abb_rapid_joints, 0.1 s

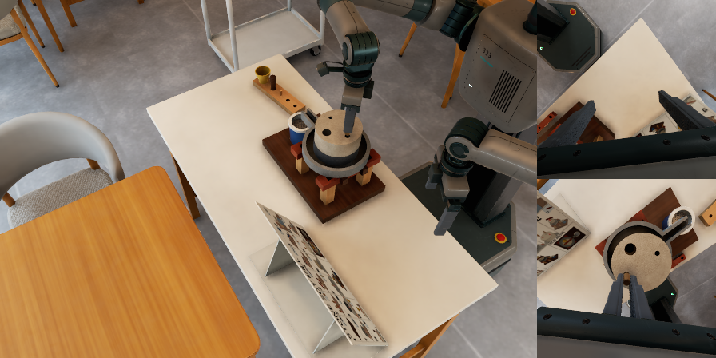R joints 114 25 -94 97 -69 94 -64, 581 -86 304, 0 0 -100, -70 -71 0, 13. L joints 120 44 -106 114 -69 86 34, 529 221 256, 0 0 -100, 54 84 0, 128. Torso joints 618. Base. Camera 1174 585 1258, -27 -53 -81, -87 49 -4
T_ROB_R: MoveAbsJ [113.7,25.4,-94.2,96.9,-68.6,93.5,-64.0], vmax, fine, tool0;
T_ROB_R: g_MoveTo 12.5;
T_ROB_L: MoveAbsJ [119.5,44.3,-106.1,114.4,-69.3,86.2,33.8], vmax, fine, tool0;
T_ROB_L: g_MoveTo 128.0;
Set_torso [617.7];
Set_base [0.0,0.0,0.0];

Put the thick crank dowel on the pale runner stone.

T_ROB_R: MoveAbsJ [113.1,25.6,-94.4,97.6,-69.1,92.9,-63.6], vmax, fine, tool0;
T_ROB_R: g_MoveTo 0.0;
Set_base [-0.1,0.1,0.0];
